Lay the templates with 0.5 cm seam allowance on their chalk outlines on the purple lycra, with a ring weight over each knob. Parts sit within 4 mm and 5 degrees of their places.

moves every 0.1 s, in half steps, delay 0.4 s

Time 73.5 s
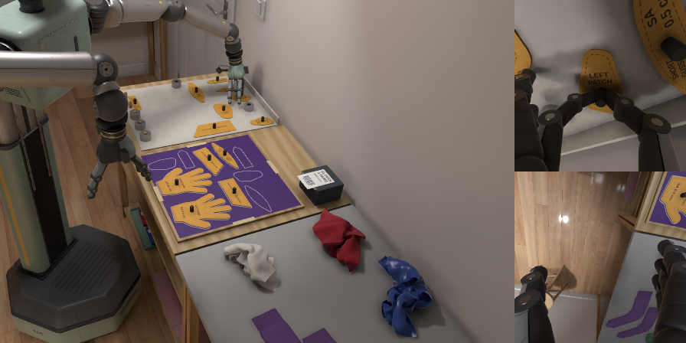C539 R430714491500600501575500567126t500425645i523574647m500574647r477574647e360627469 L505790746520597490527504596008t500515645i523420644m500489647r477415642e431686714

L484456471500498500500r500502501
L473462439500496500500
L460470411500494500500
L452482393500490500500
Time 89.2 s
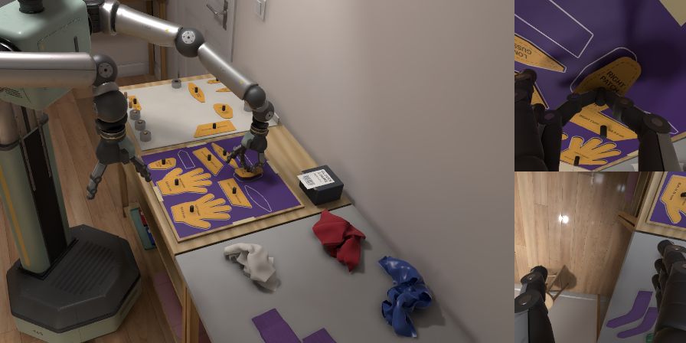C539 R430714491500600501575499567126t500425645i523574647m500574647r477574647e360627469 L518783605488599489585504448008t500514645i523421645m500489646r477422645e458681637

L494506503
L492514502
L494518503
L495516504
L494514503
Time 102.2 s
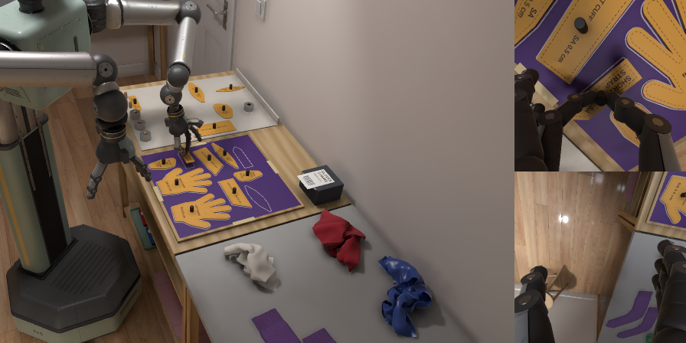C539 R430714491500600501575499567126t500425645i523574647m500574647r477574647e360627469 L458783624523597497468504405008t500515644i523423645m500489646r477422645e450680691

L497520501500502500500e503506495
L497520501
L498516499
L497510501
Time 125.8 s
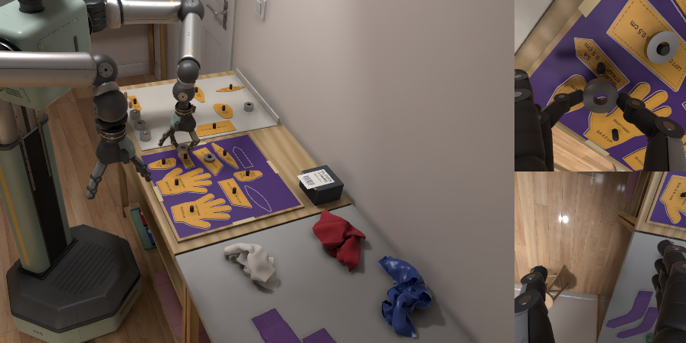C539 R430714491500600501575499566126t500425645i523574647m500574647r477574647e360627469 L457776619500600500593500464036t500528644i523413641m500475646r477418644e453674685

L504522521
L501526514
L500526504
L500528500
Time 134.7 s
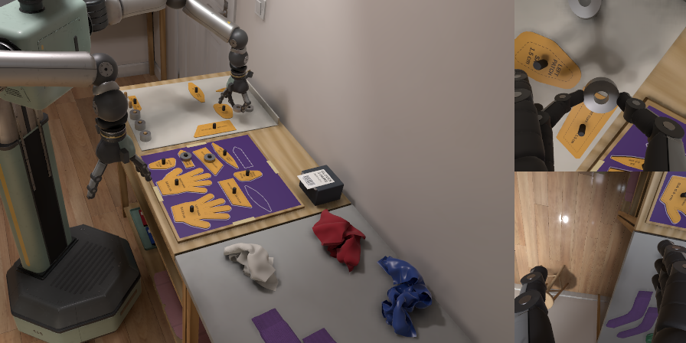C539 R430714491500600501575500566126t500425645i523574647m500574647r477574647e360627469 L502776693506600507578500437035t500528645i523412641m500475646r477420645e437671711

L446498387e539498455
L446498387
L447496390
L445498389
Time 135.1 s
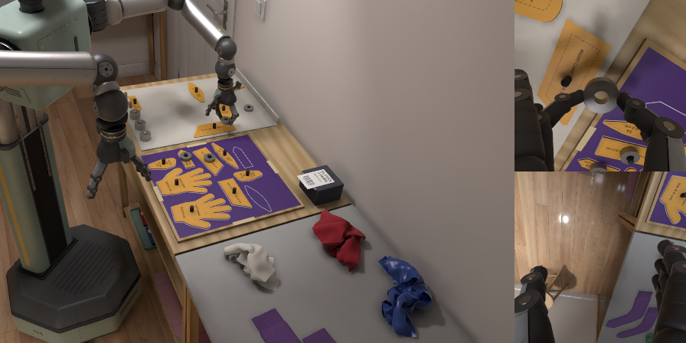C539 R430714491500600501575500567126t500425645i523574647m500574647r477574647e360627469 L491776668506600507578500437035t500528645i523413641m500475646r477420645e438671709

L446498387
L447498390e543506412
L445498389e540504405
L446498387e535502396
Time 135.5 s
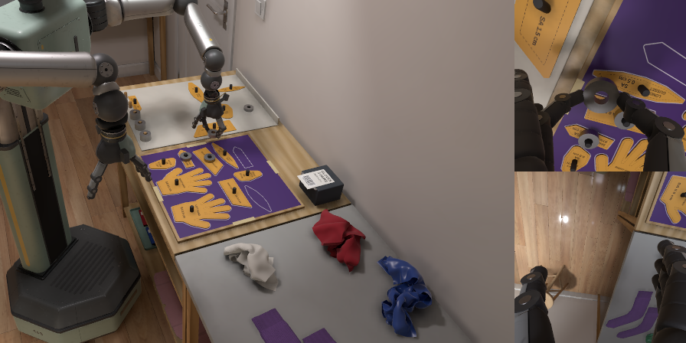C539 R430714491500600501575500567126t500425645i523574647m500574647r477574647e360627469 L480776644506600507578500437035t500528645i523413641m500475646r477420645e446672699

L445498389499500502500e530492389
L449498391e523494386
L449496391500500500500e515490380
L451496399e507488385
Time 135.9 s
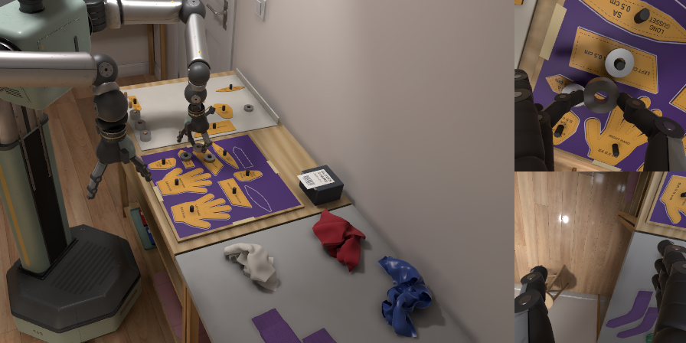C539 R430714491500600501575500567126t500425645i523574647m500574647r477574647e360627469 L469777619506600507578499437035t500528645i523413641m500475646r477420645e455673681

L458498415e500496402
L467500436
L476498457
L487496479
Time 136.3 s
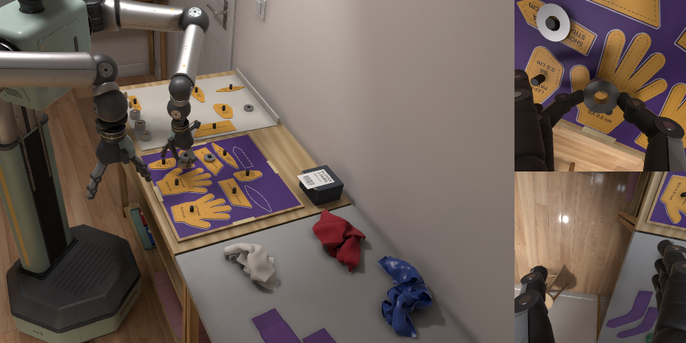C539 R430714491500600501575499567126t500425645i523574647m500574647r477574647e360627469 L458776594506600507577500437035t500528645i523413641m500475646r477420645e460671656

L496498495
hold
hold
hold
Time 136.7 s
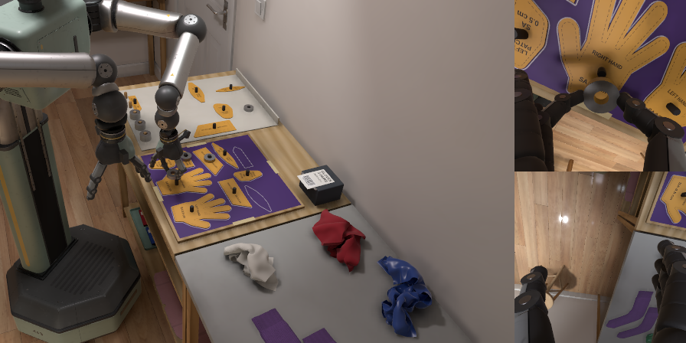C539 R430714491500600501575499567126t500425645i523574647m500574647r477574647e360626469 L451777581506600507578500437035t500528645i523413641m500475646r477420645e459671640

hold
L500498504
L501498507
hold
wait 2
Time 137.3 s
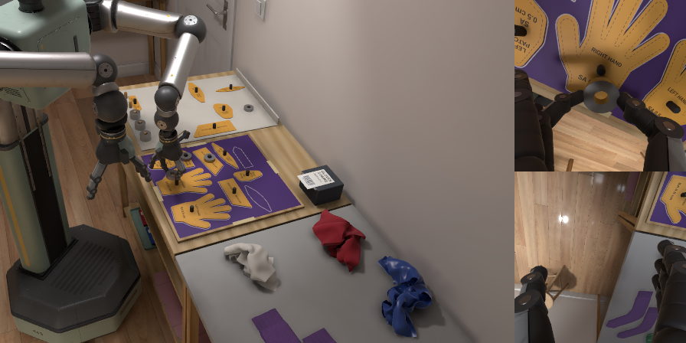C539 R430714491500600501575499567126t500425645i523574647m500574647r477574647e360626469 L451777580506600507578500437035t500528645i523413641m500475646r477420645e459671639

Re502508505 L504502509
L509508517
L510514519
L511520518
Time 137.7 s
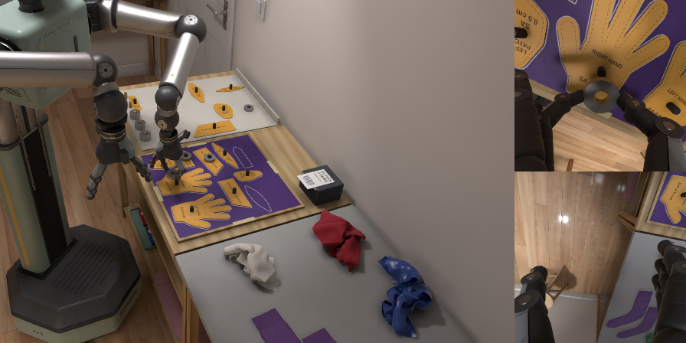C539 R430714491500600501575499567126t500425645i523574647m500574647r477574647e360626469 L452777581506600507578500437035t500528645i523413641m500475646r477420645e459671639

L507526513
L502526505
L499528502
L499526502
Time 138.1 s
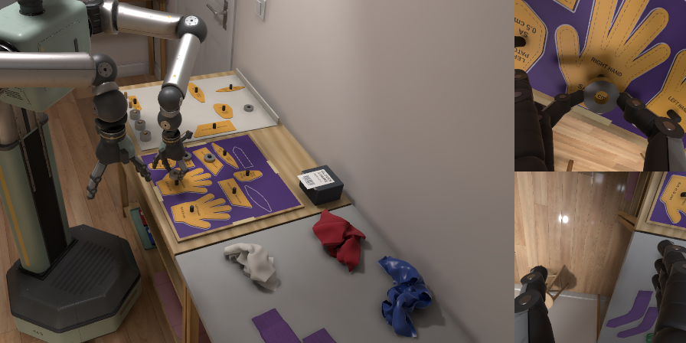C539 R430713491500600501575499566126t500425645i523574647m500574647r477574647e359627469 L454779584506600507577500437035t500528645i523413641m500475646r477420645e459673642

L498522503
L499514502
L497506501
hold
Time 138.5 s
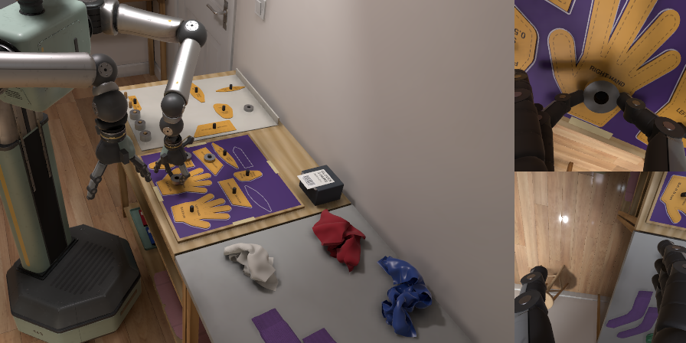C539 R430714491500600501575499567126t500425645i523574647m500574647r477574647e359627469 L455786585505600507578500437035t500528645i523413641m500475646r477420645e459677642

hold
hold
L499498502t500493498m500510497
Lt500499500i500499500m500501500
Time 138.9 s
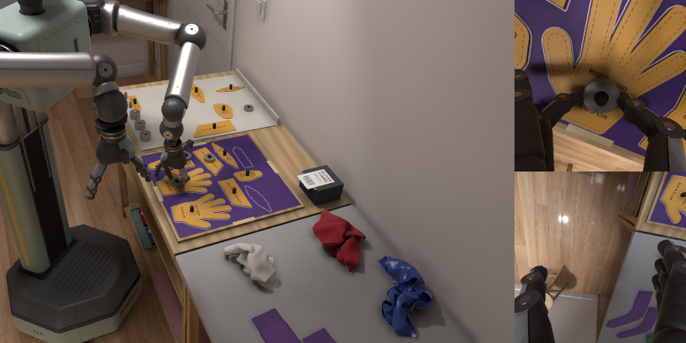C539 R430714491500600501575499567126t500425645i523574647m500574647r477574647e359627469 L454789585506600507578500437035t500528645i523413641m500475646r477420645e459680642

Lt500501500m500499500
Lt500501500
Lt500501500m500500499
Lt500501500i500501501
Lt500505500i500501501m500495500r500499499
Lt500506500i500493495m500493500r500488493
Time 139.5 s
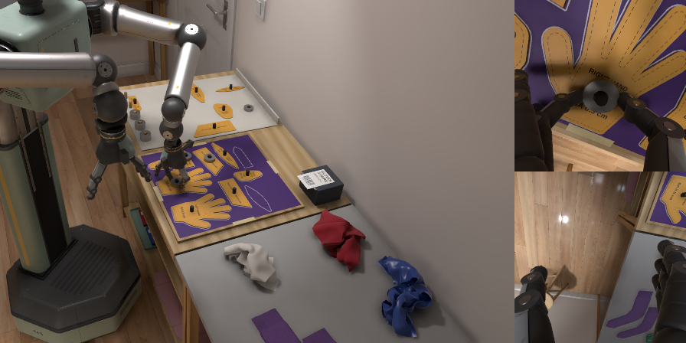C539 R430714491500600501575499567126t500425645i523574647m500574647r477574647e359627469 L454789585506600507578500437038t500529645i523413641m500473647r477420645e459680642

Lt500504500m500495500r500484490
Lt500501500i500488491m500498500r500485490
Lr500488491
Lr500492494
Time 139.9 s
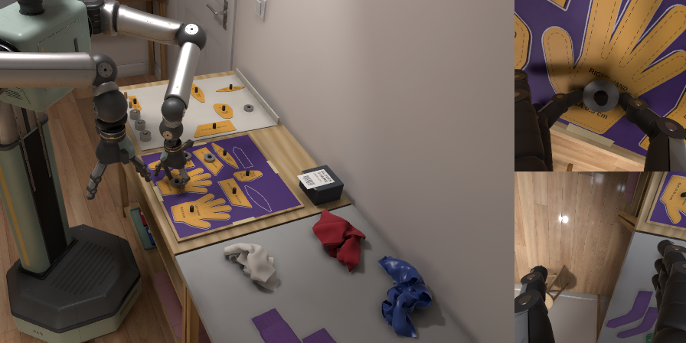C539 R430714491500600501575499567126t500425645i523574647m500574647r477574647e359627469 L454789585506600507578500437044t500532645i523412641m500471646r477420644e459680642

Lr500494496
Li500496496
Lr500499499
L499490502t500504500i500496497m500496500
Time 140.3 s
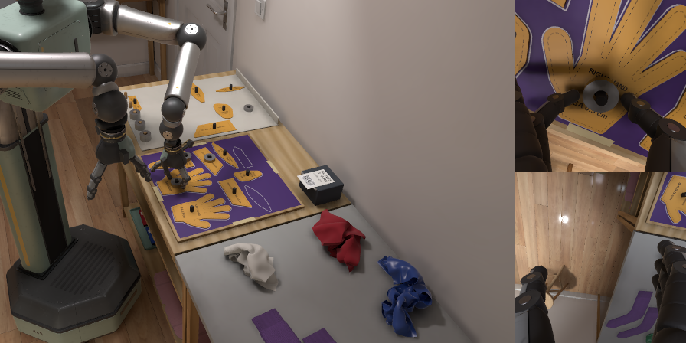C539 R430714491500600501575499567126t500425645i523574647m500574647r477574647e359627469 L454789585506600507578500437049t500534645i523402633m500467646r477402633e459680642

L499474502t500506500m500494500r500498498
L501460510t500506500
L508452523i500499499
L517456547
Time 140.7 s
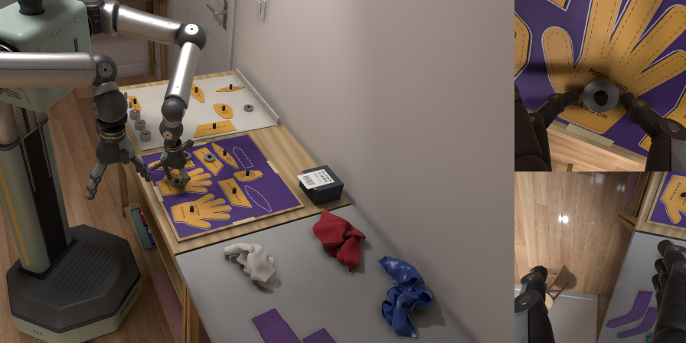C539 R430714491500600501575499567126t500425645i523574647m500574647r477574647e359627469 L454789585506600507578500437049t500534645i523401632m500467646r477399631e459680642

L533464576
L544478601e496476597
L547490612e490478600
L549496613
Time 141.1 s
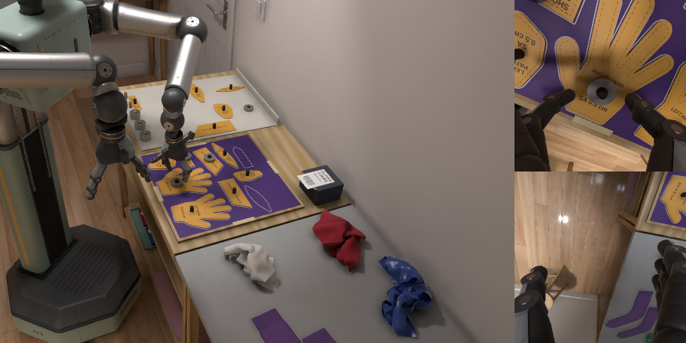C539 R430714491500600501575499567126t500425645i523574647m500574647r477574647e359627469 L456780588506600506577500437060t500540645i523397629m500462646r477399631e460675645

L549498613
L549500613
L549500613
L549500613
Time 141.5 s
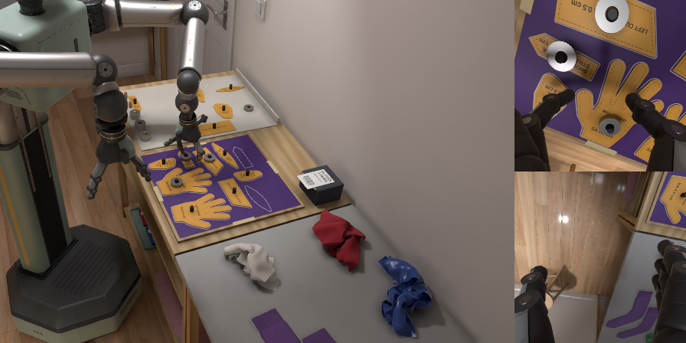C539 R430713491500600501575499567126t500425645i523574647m500574647r477574647e359627469 L465776610505600506577500437061t500540645i523397629m500462646r477399631e459669666

L547498612e465492565
L547498612
L549498608
L548498610e466516552
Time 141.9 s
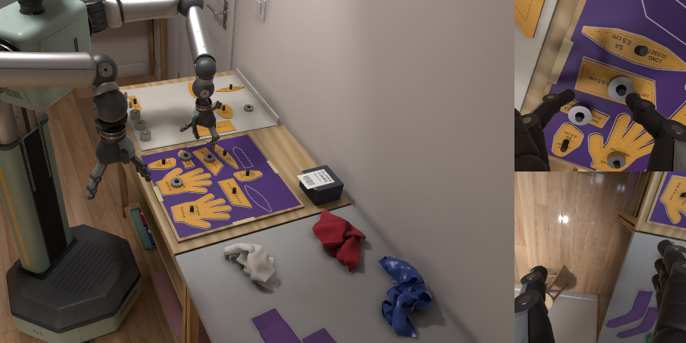C539 R430714491500600501575499567126t500425645i523574647m500574647r477574647e359627469 L477776635505600506577500437061t500540645i523397629m500462646r477399631e452668687

L548498610
L548500614
L549498613
L548496610
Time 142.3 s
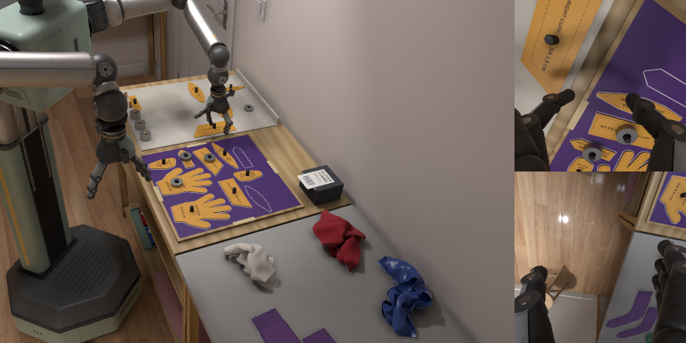C539 R430714491500600501575499567126t500425645i523574647m500574647r477574647e359627469 L488776659505600506577500437061t500540645i523397629m500462646r477399631e444667702

L547498609
L548498610
L549498608501502498500
L546504602
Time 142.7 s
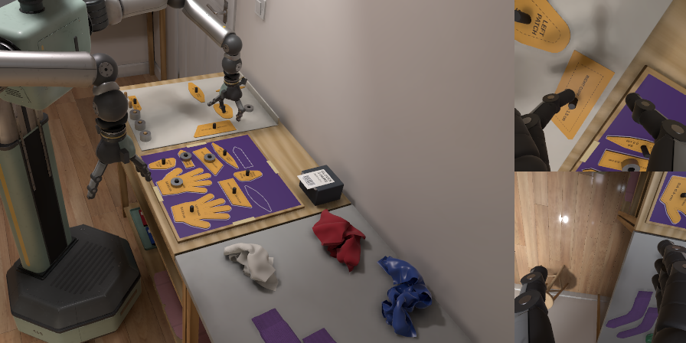C539 R430714491500600501575499567126t500425645i523574647m500574647r477574647e360627469 L499776684505600506578500437061t500540645i523397629m500462646r477399631e438670710

L541510594
L531518572
L518524545
L508520523
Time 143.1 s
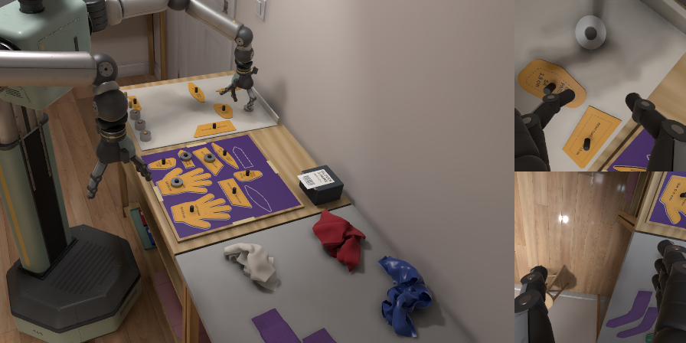C539 R430714491500600501575499567126t500425645i523574647m500574647r477574647e360627469 L510777709505600506577500436061t500540645i523397629m500462646r477399631e439672709

L501508507
hold
hold
hold
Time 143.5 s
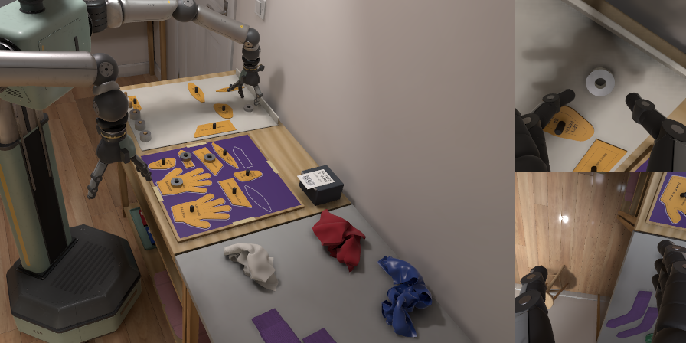C539 R430714491500600501575500567126t500425645i523574647m500574647r477574647e360627469 L516782723505600506577500436061t500540645i523397629m500462646r477399631e445678700

hold
hold
L496496495
hold
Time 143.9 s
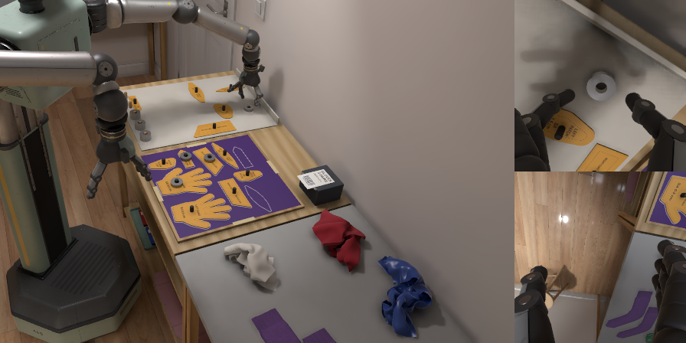C539 R430713491500600501575499567126t500425645i523574647m500574647r477574647e360627469 L516782723505600507577500436061t500540645i523397629m500462646r477399631e446680699

hold
hold
L497512498t500497500m500503500r500498498
L497526498500498500500t500495500m500505500
L497532498t500495500
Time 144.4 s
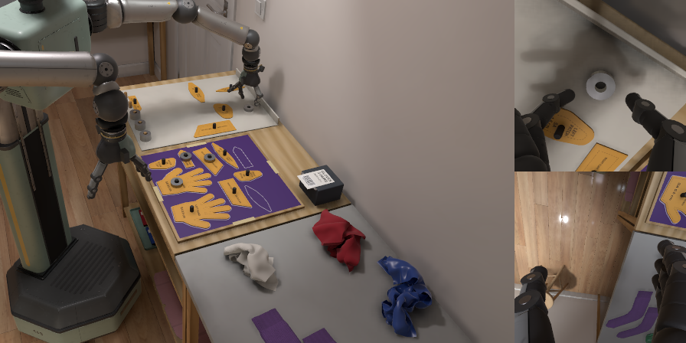C539 R430714491500600501575500567126t500425645i523574647m500574647r477574647e360627469 L516782723505600507577500436061t500540645i523397629m500462646r477399631e445679699

L497530498t500495500m500505500
L497522498t500495500m500505500
L496512500t500495500m500505500
L497504498t500495500m500505500
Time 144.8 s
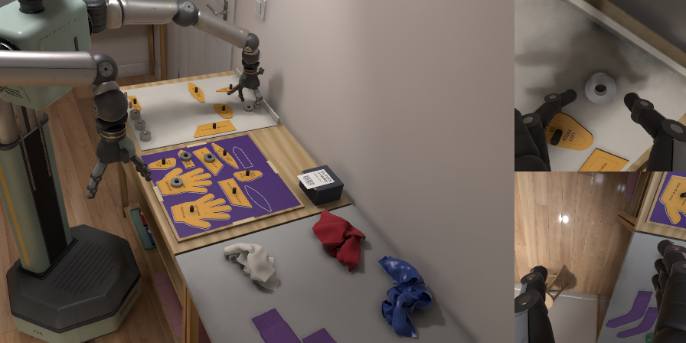C539 R430714491500600501575499567126t500425645i523574647m500574647r477574647e360627469 L516786723505600507578500437055t500538645i523397629m500465646r477400631e446682698

Lt500495500m500505500
Lt500495500m500505500
Lt500495500m500505500
Lt500495500m500499500
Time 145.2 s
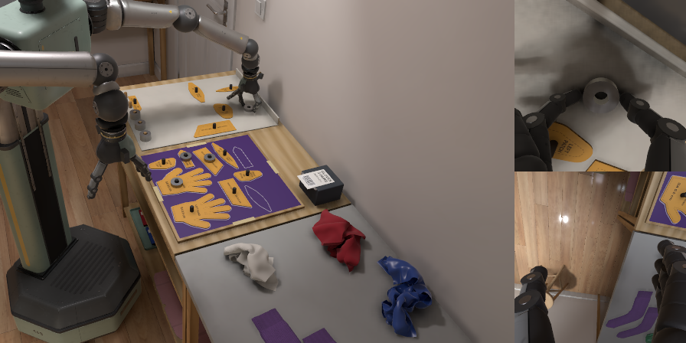C539 R430714491500600501575500567126t500425645i523574647m500574647r477574647e360627469 L516791723505600507578500437045t500533645i523397629m500470647r477400631e447686695

Lt500497499m500505499r500498498
Lt500493498i500505504m500513496r500501500
Lt500488496i500506505m500521493r500504503
Li500506505r500506504
Lt500487496i500506505m500520494r500504503
Li500506505r500502502
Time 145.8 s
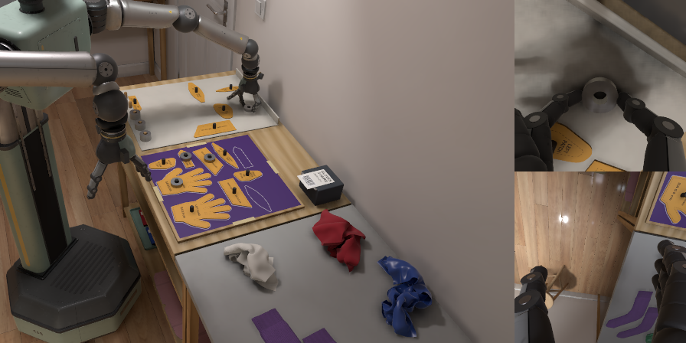C539 R430714491500600501575499567126t500425645i523574647m500574647r477574647e360627469 L516791723505600507578500437038t500528645i523398629m500473647r477400632e447686695

Li500507505r500501500
Li500507504
L495498502i500504503r500502501
Li500505503r500506503
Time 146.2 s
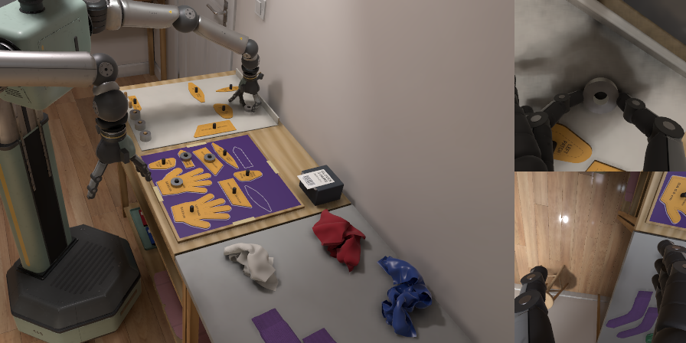C539 R430714491500600501575500567126t500425645i523574647m500574647r477574647e360627469 L516791723505600507578500437035t500528645i523405635m500475646r477410640e447686695

hold
Li500502501m500519494r500506503
Li500502501r500505503
L495488497i500502501r500505502
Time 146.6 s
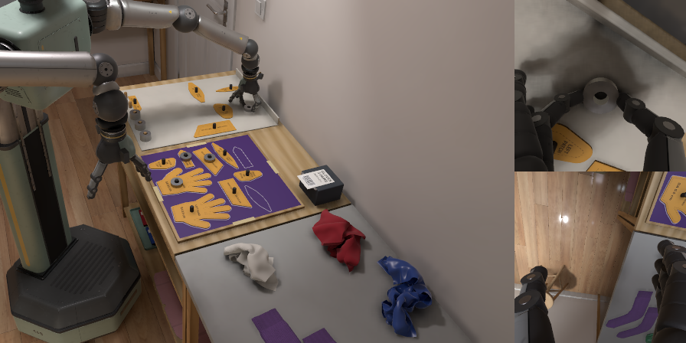C539 R430714491500600501575499567126t500425645i523574647m500574647r477574647e360627469 L516791723505600507578500437035t500528645i523411640m500475646r477412640e447686695

L495472497
L495454493
L492442482
L484442454i500502501
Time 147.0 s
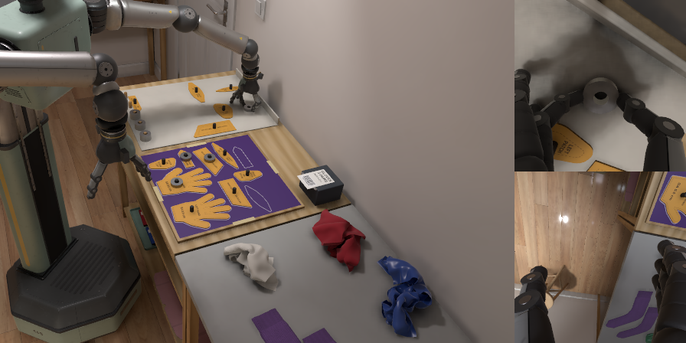C539 R430714491500600501575499567126t500425645i523574647m500574647r477574647e360627469 L516791723505600507578500437035t500528645i523416642m500475646r477419644e447686695

L474452419
L469466396
L466482385
L465494379
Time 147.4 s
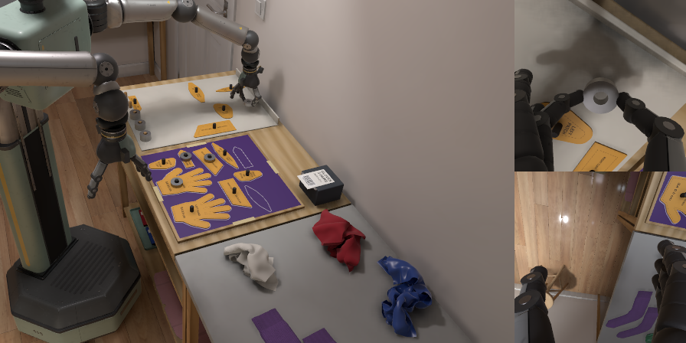C539 R430713491500600501575500567126t500425645i523574647m500574647r477574647e360627469 L515782720505600507578500437035t500528645i523417643m500475646r477422645e444679701

L466498377
L465498382e520496477
L464498381e525492468
L464496381
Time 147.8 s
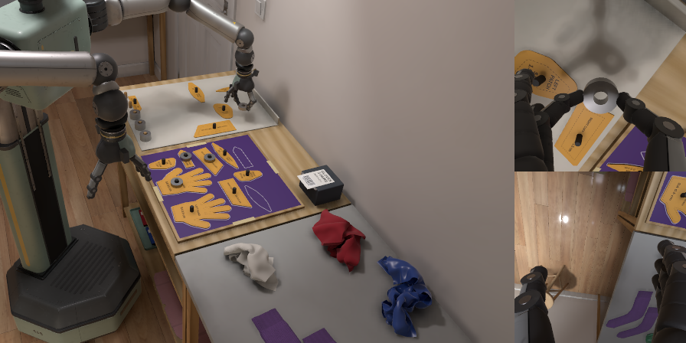C539 R430714491500600501575500566126t500425645i523574647m500574647r477574647e360627469 L509776697506600507578500437035t500528645i523418644m500475646r477422645e440672707

L464496381
L465498379
L465498382
L464498384
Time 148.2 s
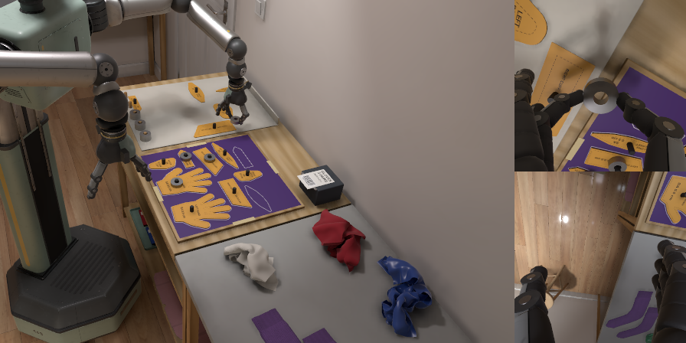C539 R430714491500600501575500567126t500425645i523574647m500574647r477574647e360627469 L502776671506600507578500437035t500528645i523418644m500475646r477422645e443671704

L464498384
L466498380e534502416
L466498385
L465498382
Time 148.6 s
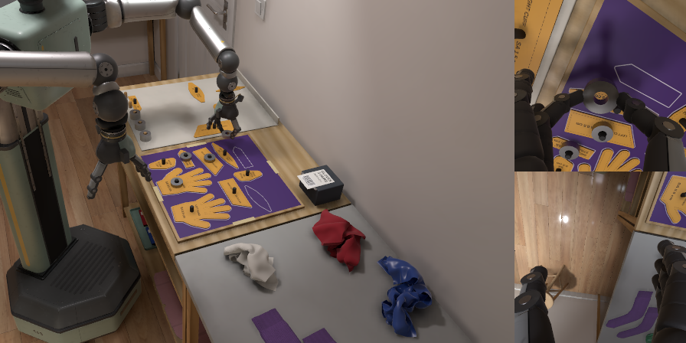C539 R430714491500600501575500567126t500425645i523574647m500574647r477574647e360627469 L494776644506600507578500437035t500528645i523418644m500475646r477422645e449672693

L465500382
L465498382e519496389
L466498385e510486384
L467494383
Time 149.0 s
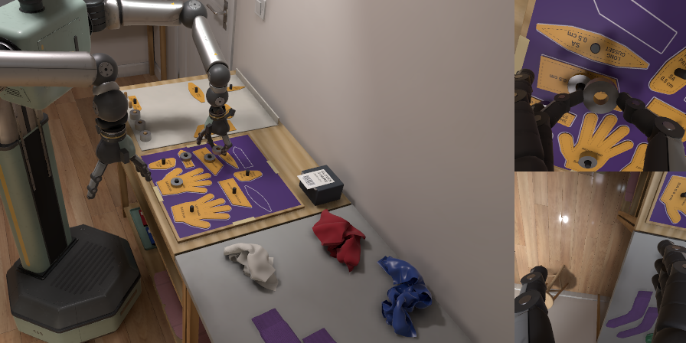C539 R430714491500600501575499567126t500425645i523574647m500574647r477574647e360626469 L487777618506600507578500437035t500528645i523418644m500475646r477422645e457673676

L464496384e493500386
L463502385e484496381
L469496384
L468496390
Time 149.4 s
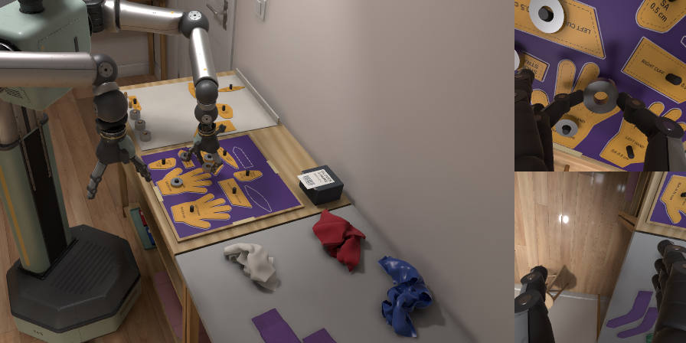C539 R430713491500600501575499567126t500425645i523574647m500574647r477574647e360627469 L481776591506600507578500437035t500528645i523418644m500475646r477422645e460673653

L470498403
L476498420
L483496440
L487498465
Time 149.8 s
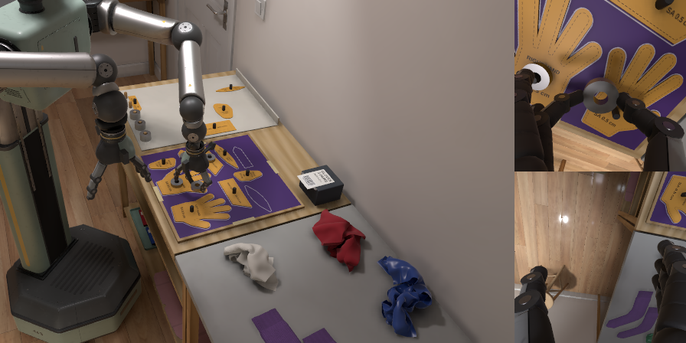C539 R430714491500600501575499567126t500425645i523574647m500574647r477574647e360627469 L473777565505600507578500437035t500528645i523418644m500475646r477422645e457673628

L494498490
hold
hold
hold
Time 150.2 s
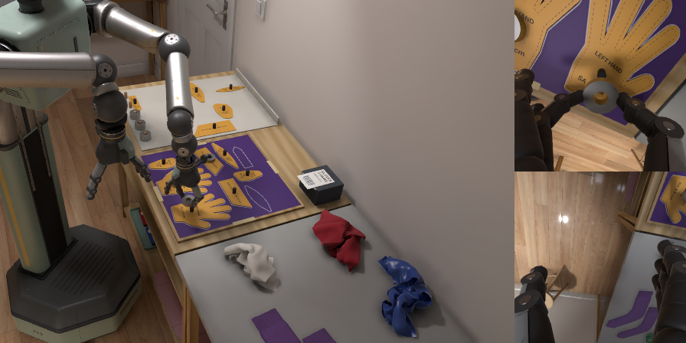C539 R430714491500600501575499567126t500425645i523574647m500574647r477574647e360626469 L469777548505600507578500437035t500528645i523418644m500475646r477422645e449675610

hold
hold
L500498504
L502498505
